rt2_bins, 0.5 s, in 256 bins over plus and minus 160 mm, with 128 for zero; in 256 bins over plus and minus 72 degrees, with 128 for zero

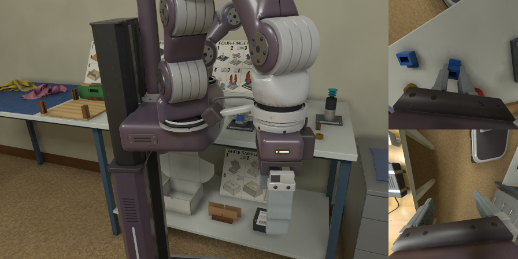R 238 -500 280, 0 0 -100, 0 100 0, 94. L 399 359 28, 0 0 -100, -61 79 0, 25. Base. Camera 181 -876 557, -13 91 -39, 99 12 -5

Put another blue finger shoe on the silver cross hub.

0 128 128 128 128 128 128 0 63 175 166 128 128 72 255 128 128 128
